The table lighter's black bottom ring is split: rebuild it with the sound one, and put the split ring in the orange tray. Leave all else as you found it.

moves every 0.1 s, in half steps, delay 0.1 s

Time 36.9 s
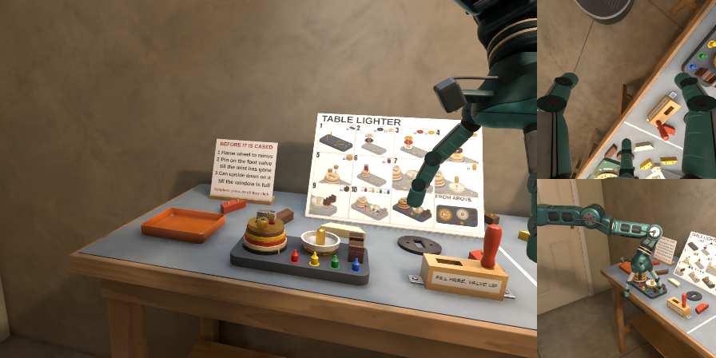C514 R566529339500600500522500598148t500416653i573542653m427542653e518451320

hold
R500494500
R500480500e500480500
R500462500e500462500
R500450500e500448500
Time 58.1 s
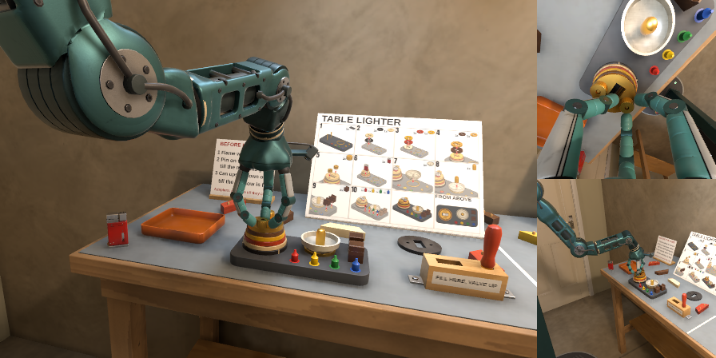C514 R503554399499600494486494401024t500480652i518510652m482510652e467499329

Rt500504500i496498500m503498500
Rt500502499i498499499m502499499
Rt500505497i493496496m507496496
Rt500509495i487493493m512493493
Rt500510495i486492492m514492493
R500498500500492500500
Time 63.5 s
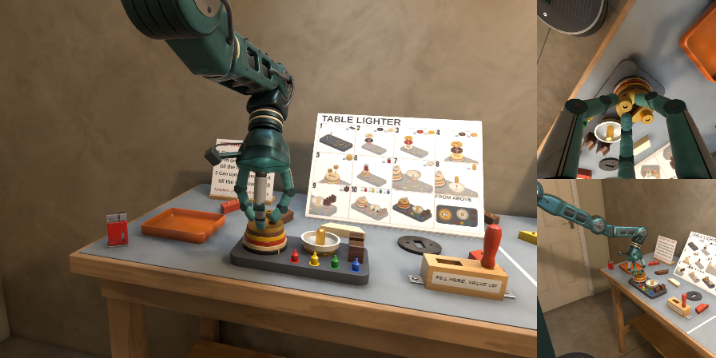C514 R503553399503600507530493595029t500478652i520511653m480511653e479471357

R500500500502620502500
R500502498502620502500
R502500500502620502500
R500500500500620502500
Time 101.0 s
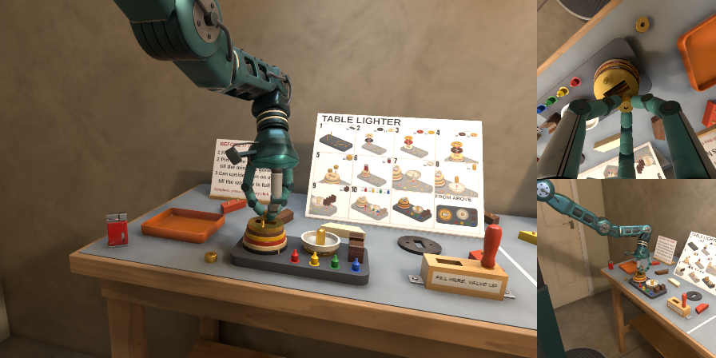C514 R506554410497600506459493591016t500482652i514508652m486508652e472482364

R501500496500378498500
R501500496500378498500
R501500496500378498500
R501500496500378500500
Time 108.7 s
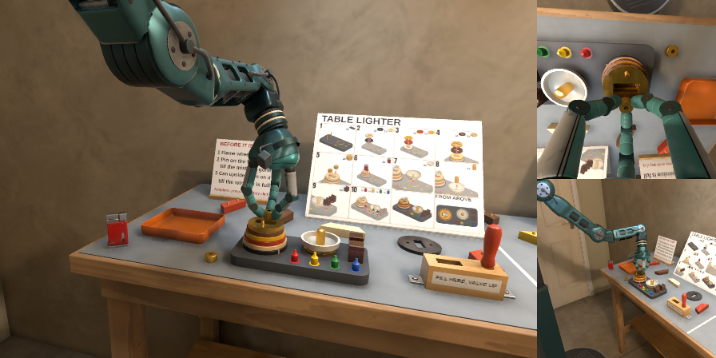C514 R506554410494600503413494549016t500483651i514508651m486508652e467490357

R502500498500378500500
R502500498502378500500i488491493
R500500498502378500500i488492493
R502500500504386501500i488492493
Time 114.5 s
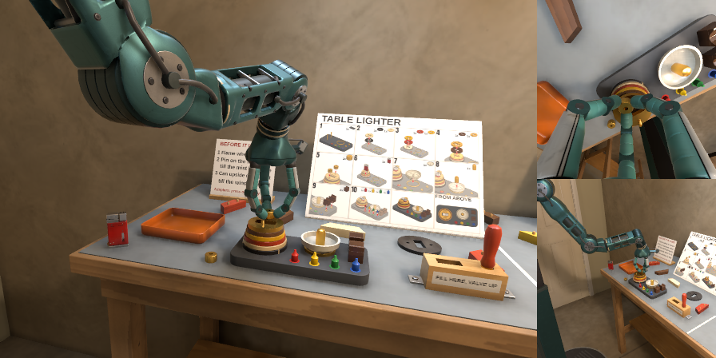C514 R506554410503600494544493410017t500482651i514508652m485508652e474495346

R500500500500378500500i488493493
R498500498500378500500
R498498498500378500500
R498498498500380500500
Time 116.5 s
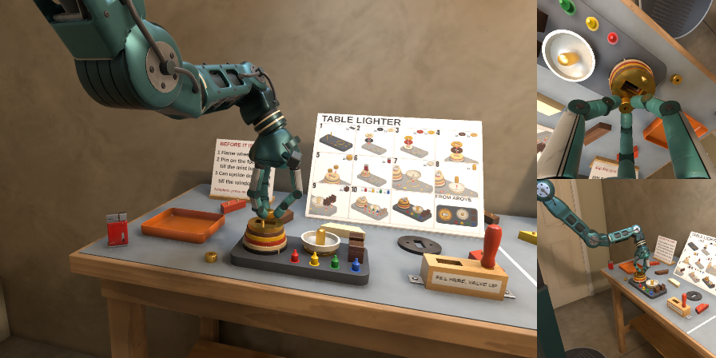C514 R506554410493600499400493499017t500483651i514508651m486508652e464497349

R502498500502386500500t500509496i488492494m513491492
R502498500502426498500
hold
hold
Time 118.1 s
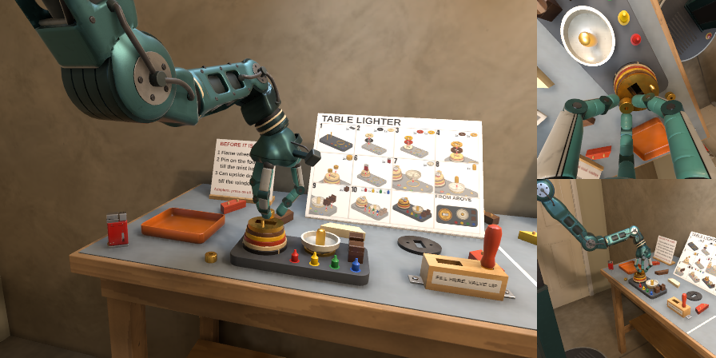C514 R506554410494600501400494501024t500479651i516509652m482510653e465495351

R498498500498620500500i501501500m499501500
R500498500498620502500
R500498500500620502500t500499500i502501500
R500498500500620502500t500498501i502501500
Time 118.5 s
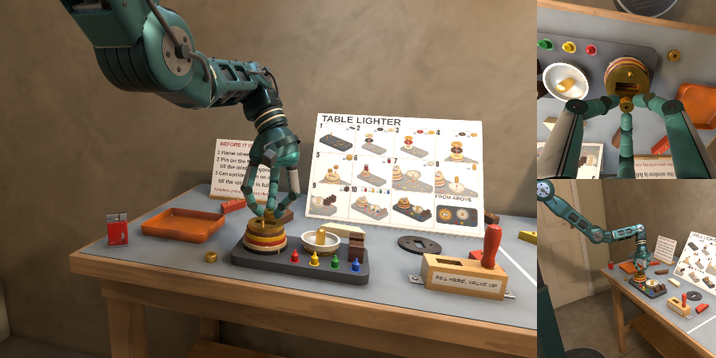C514 R506553410496600505435493575024t500480651i517510652m481511652e471485362

R498500500498620502500i502501500
R500498500498620502500
R500498500500620502500t500499500
R500498498500622502500t500499500
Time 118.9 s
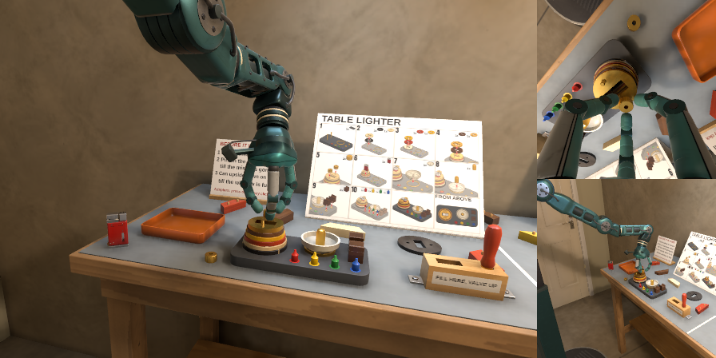C514 R506553410500600507502493600027t500478652i519511652m481511652e477475368

R500500498500620502500
R500500500500620500500
R500500500500622500500
R500500500502620502500
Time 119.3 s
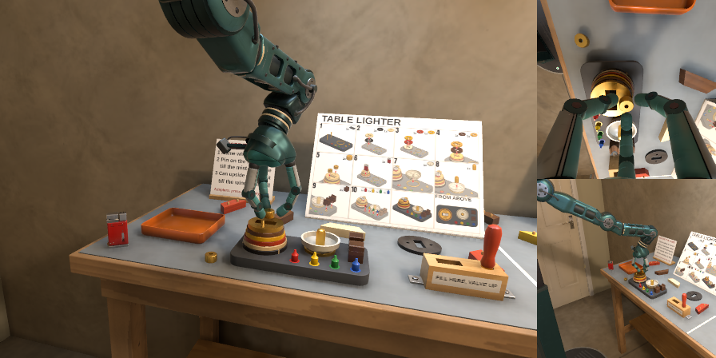C514 R506553410506600503583494556028t500477652i519511652m481511652e483476364

R500500500502620502500
R500500500502620500500
R500502500500620500500
R500502500500620500500
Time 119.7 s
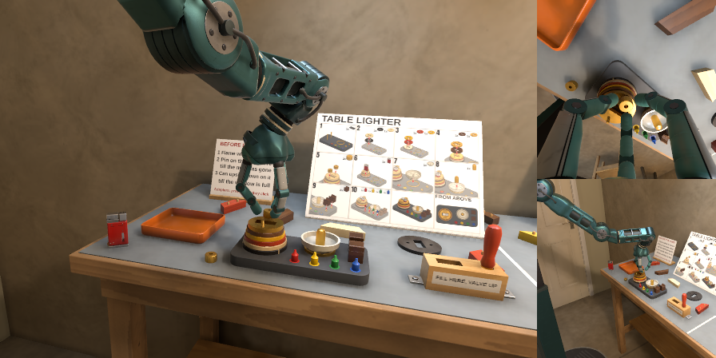C514 R506553410506600498597494475028t500477652i519511652m481511652e480488353

R500502500500620500500
R500502500502620500500
R500504498500620500500
R500504498500620500500
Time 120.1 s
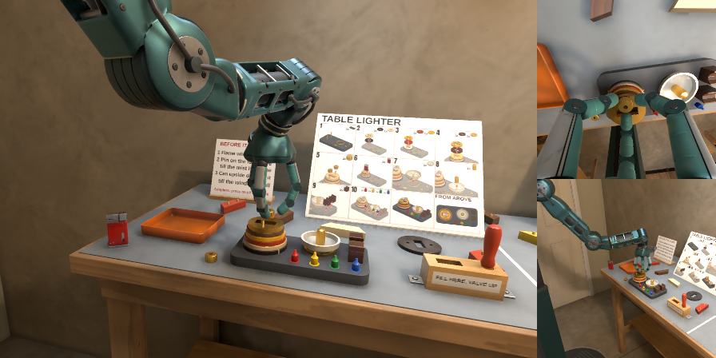C514 R506553410502600494545494411028t500477652i519511652m481511652e472497344

R500504500500612498500
R500502502502572498500
hold
R498500500500504500500
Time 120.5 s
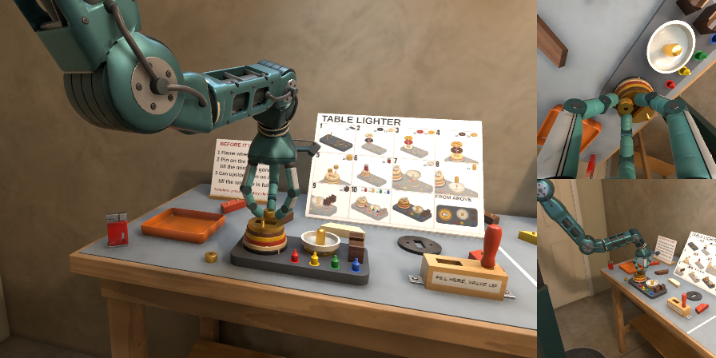C514 R506554410499600495483495402028t500477652i519511652m481511652e468500341

hold
hold
Rt500502500i498499500m502499500
R500500500t500504500i496498500m504498500
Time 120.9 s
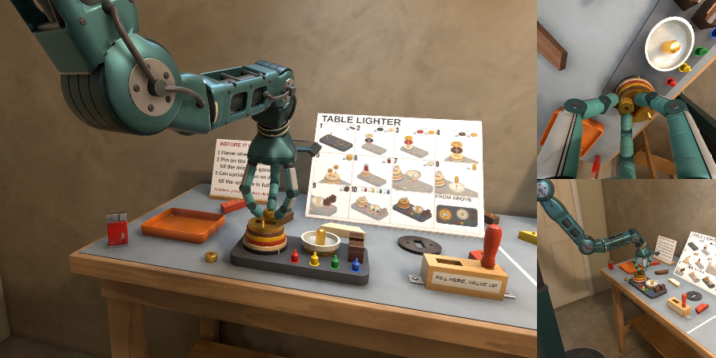C514 R506554410498600494483494402027t500478652i519511652m481511652e467500341

Rt500504500
Rt500504500i496498500m503498500
Rt500502499i497498498m504498498
Rt500505497i493496496m508495495
R500500500500494500500t500507496i491495495m510494494
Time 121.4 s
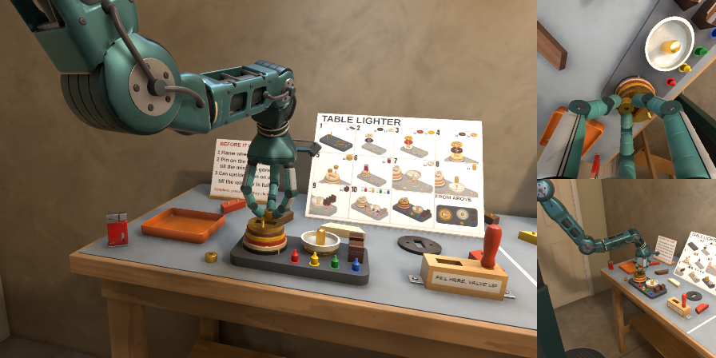C514 R506554410498600494483494402019t500482652i515509651m485509652e467500341

R500500500498454500500
R500498500498410500500
R500498498500384500500
R500498498502378500500t500508497i490494495m511494495
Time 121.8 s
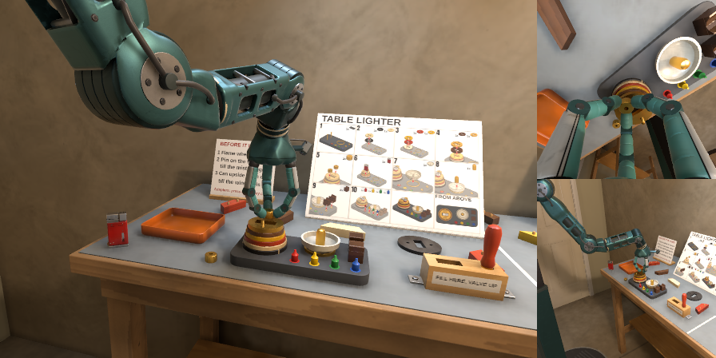C514 R506554410502600493534493406017t500483651i514508651m485508651e472497344

R500498498502378500500t500509496i489494494m512493493
R500498498500378500500m513492493
R500498498500378500500
R500498498500378500500
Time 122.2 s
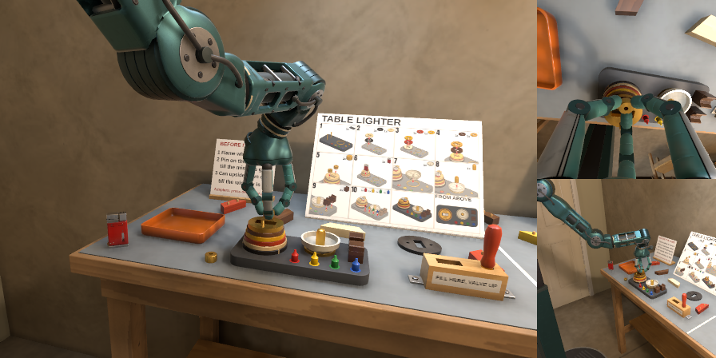C514 R506554410507600499593493464017t500483651i514508651m486508651e479489352

R500498498498378500500
R500498498498378500500
R500498498498380500500
R500498498498378498500
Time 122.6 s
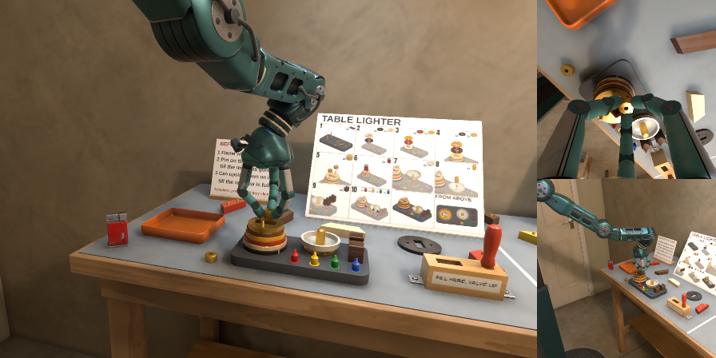C514 R506554410506600503593493537017t500483651i514508651m486508651e482480361

R500498498498378498500
R500498498498378498500
R502498498498378500500
R502498498498380500500
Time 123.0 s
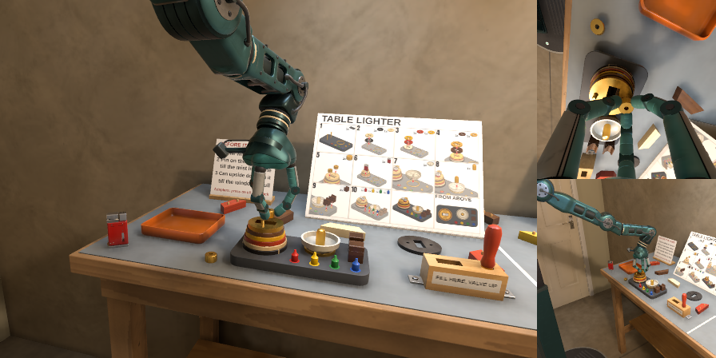C514 R506554410502600507532493594017t500483651i514508651m486508651e481472369

R502498498500380498500
R500498500500378498500i489492494m512493494
R502498500500378498500
R502498500498378498500
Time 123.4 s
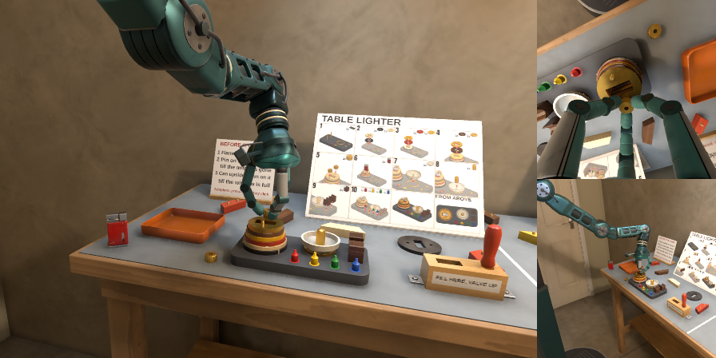C514 R506554410496600506441493581017t500483651i514508651m486508652e471485362

R502498500500380498500
R500500500500380498500
R500500500500378500500
R500498498500378500500i489492493m512492493
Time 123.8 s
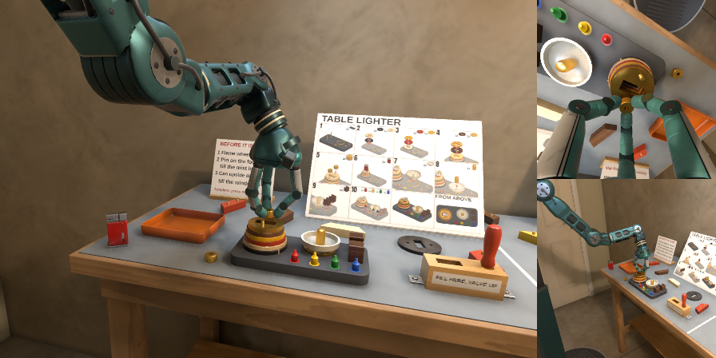C514 R506554410493600500401493509017t500483651i514508651m486508652e465495352

R502498500500380500500
R502498500502386498500i489492494m512492493
R502498500502426498500i489492494m512492493
Ri489492494m512492493
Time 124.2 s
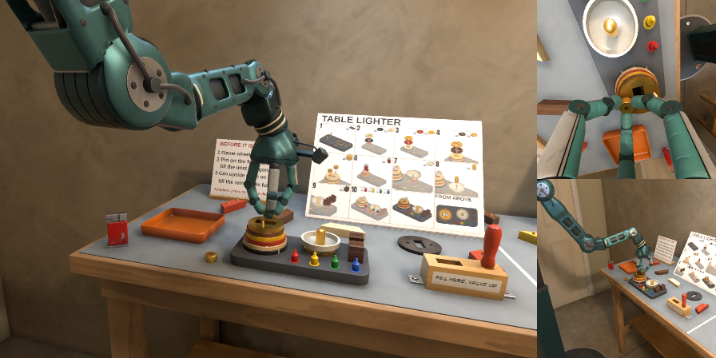C514 R506554410495600496418494443017t500483651i514508651m486508652e464499345

Ri489492494m512492493
Ri489492494m512492493
Rt500507497i492494495m509494495
R502496500t500502499i497498498m503498498
R502496500500504502500t500499500i501500500m499500500
R502496500500508502500t500499500
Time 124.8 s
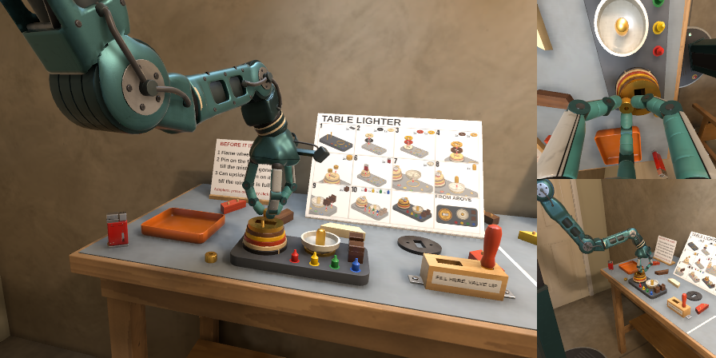C514 R506554410496600496422494438018t500483651i515508651m484509652e464500343

R500496500500518502500t500498500i501501500m499501500
R498498498500554502500t500498500i501501500
R498498498498594502500m500500499
R500498498498616500500
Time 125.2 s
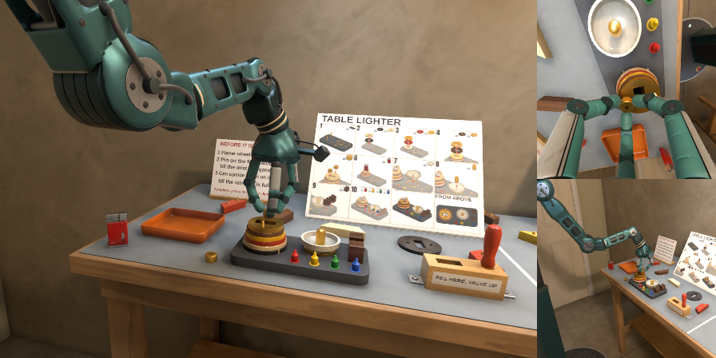C514 R506553410493600498408493461022t500480651i516509652m483510652e464498347

R500496502498622498500
R500498500498622500500
R500498500498622500500i501501500m499501500
R500500498498622500500t500499500i502501500
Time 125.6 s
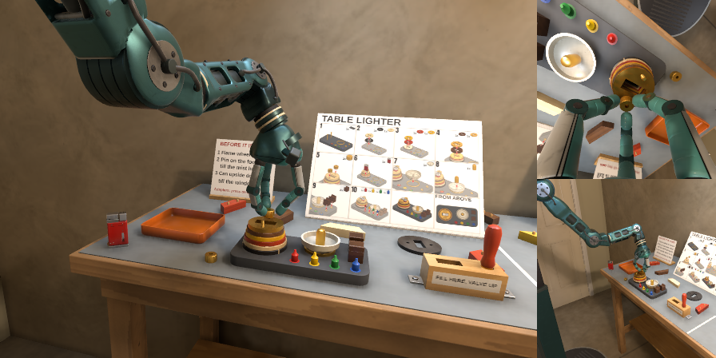C514 R506553410494600503410493543023t500480651i517510652m483510652e467490357

R498500500500622500500t500498501m498501501
R498500500500620502500t500498501i502501501
R500498500500622502500t500498501
R502498498498622502500
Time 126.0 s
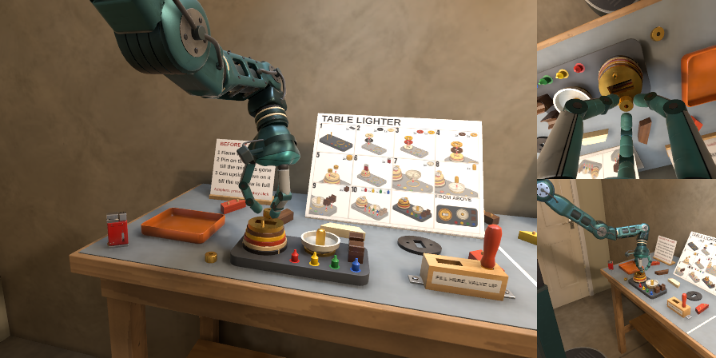C514 R506553410498600507463493593026t500479652i518511652m481511652e472482364

R500498498498622502500
R500498500500622500500
R500498500500622500500
R500500500500622500500
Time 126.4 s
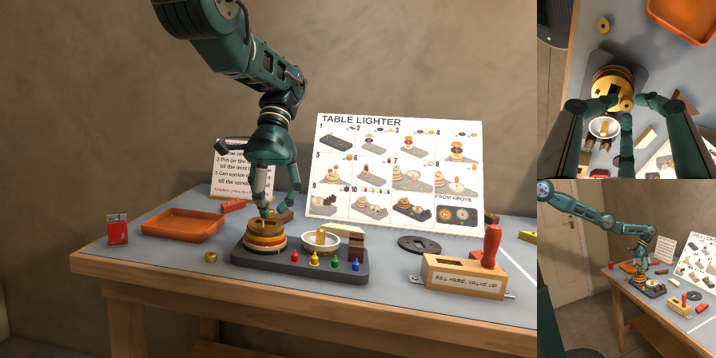C514 R506552410504600505555494583028t500478652i519511653m481511652e482472368

R500502500502622502500
R500504500502622500500
R502504500502622500500
R502504500502620500500
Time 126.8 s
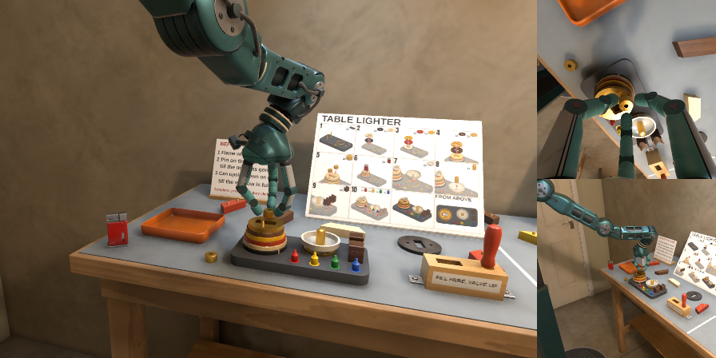C514 R506553410506600501597494523028t500478652i519511653m481511653e483479361

R500504500502612500500
R498502500502574502500
R498500500502530500500
R500500500500506500500
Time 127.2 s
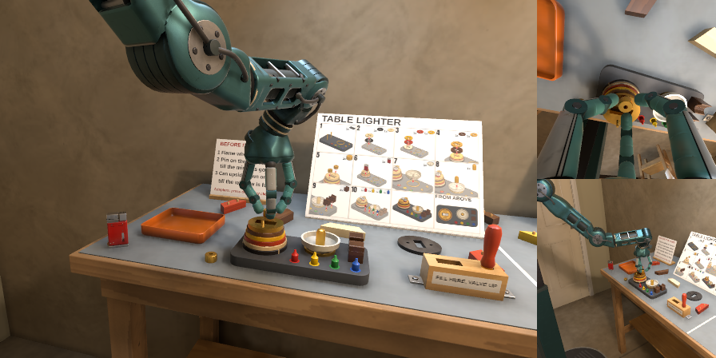C514 R506553410505600497587495451028t500478652i519511653m481511653e478490351

hold
hold
Rt500503500i497498500m502499500
Rt500505500i495497500m504497500
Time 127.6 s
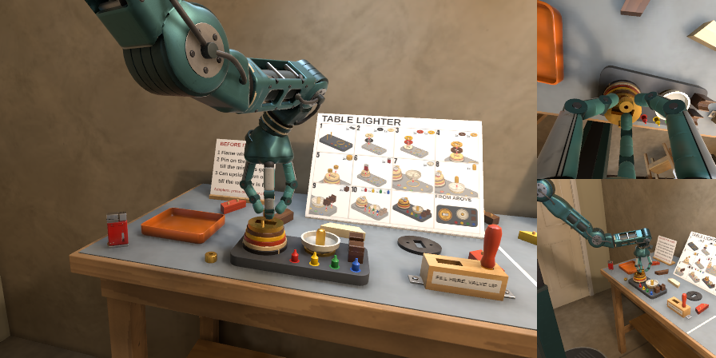C514 R506553410505600497586494450028t500478652i519511653m481511653e478490351

Rt500505500
Rt500502500i497498499m503499499
Rt500504498i494496497m506497497
Rt500508496i490494494m510494495
R500500500500492500500
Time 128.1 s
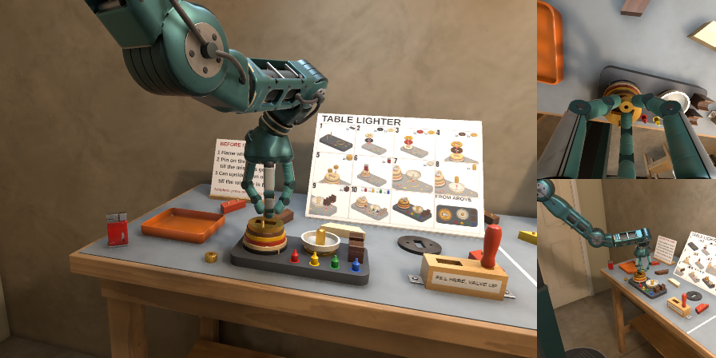C514 R506553410505600497587494450018t500482652i515509652m485509652e478490351

R500500500500452498500t500509496i490494494m510494495
R502500500500406498500i490494495
R502500500500382498500t500508497m509495496
R502498500500378498500t500509496i489494495m510494495
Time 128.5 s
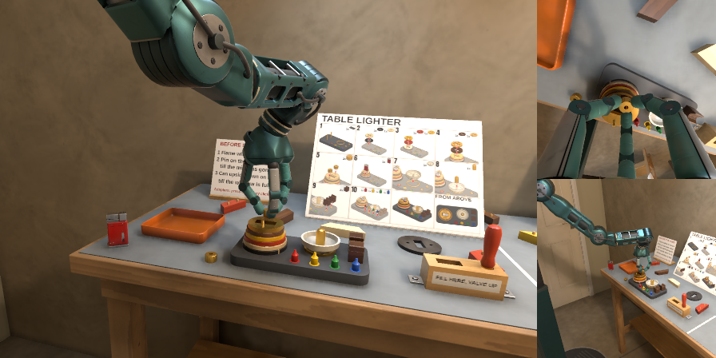C514 R506553410507600500599493491017t500482652i514508652m486508652e482483358

R502498498500378500500t500510496i488493494m512493494
R502500498498376500500t500512495i487492493m513492493
R500498498498376498500
R500498500498376498500i486492492
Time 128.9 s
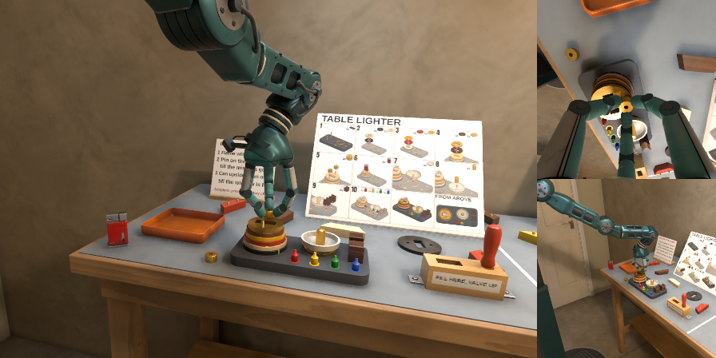C514 R506553410505600505572493569016t500483652i514508652m486508652e482473367

R502500500498376498500
R502500500498376498500
R502500498500378498500
R502500500498378498500
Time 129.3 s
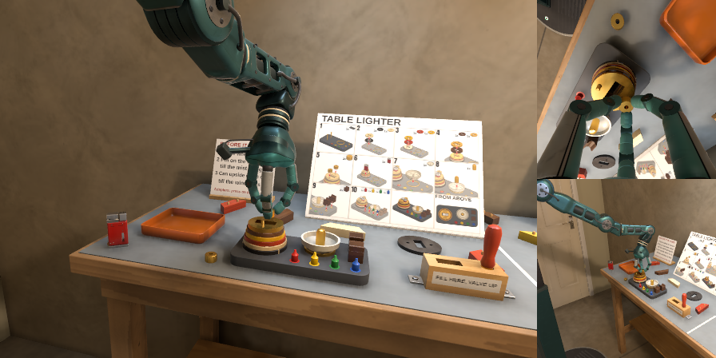C514 R506553410500600507504493600016t500483652i514508652m486508652e477476368

R502500500498378498500
R502500500498376498500
R502500498500376500500
R502500500500378500500
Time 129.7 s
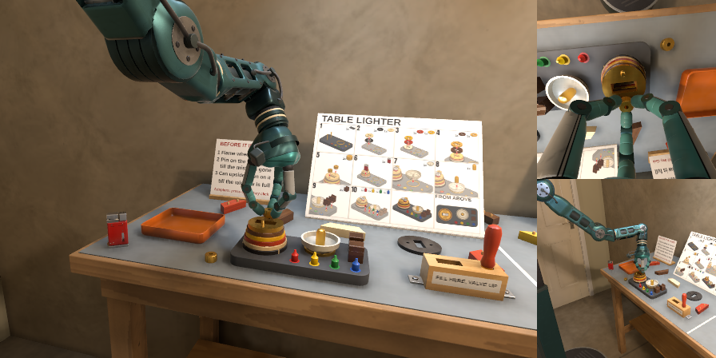C514 R506553410495600504420494559016t500483652i514508652m486508652e467490357

R502500500500378500500
R500500500500376498500
R500500498502378498500
R502498500502386500500
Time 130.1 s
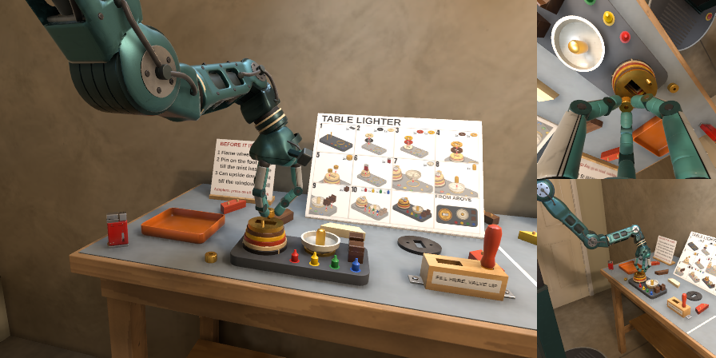C514 R506553410493600499401493488016t500483652i514508652m486508652e464496349

R502486500502426500500
R498474500502468500500
R473474492500490500500
R442486485500492502500t500510495i489493494m511493494
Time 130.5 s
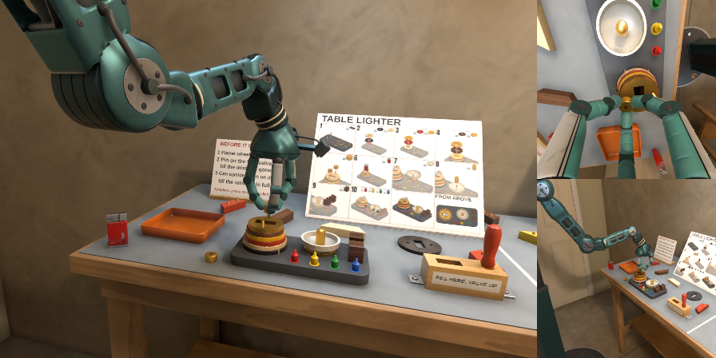C514 R506550410496600497422494438016t500483652i514508652m486508652e463500343

R414506479500490502500t500509496i491493495m509494495
R404522478500490500500t500510495i489492494m511493494
R403534475498490500500t500509496i491493495m509494495
R406540478500488502500t500508496i492494495m509494495
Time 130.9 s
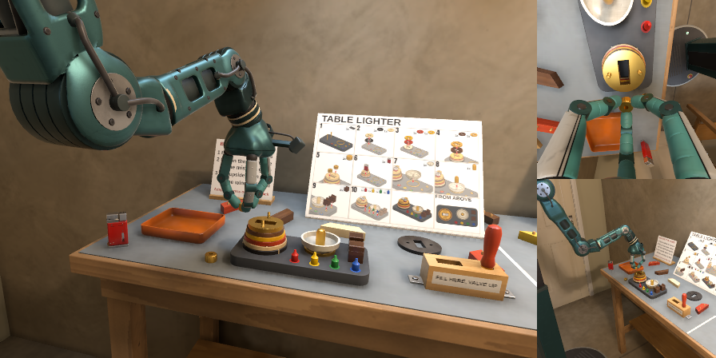C514 R489551406496600496427495432017t500483652i514508652m486508652e454505334

R412550479500488502500i492494495m509494495
R422558480500490502500i492494495m509494495
R442564485500494502500i491494496m508494496
R463564490500496500500i491494496m508494496
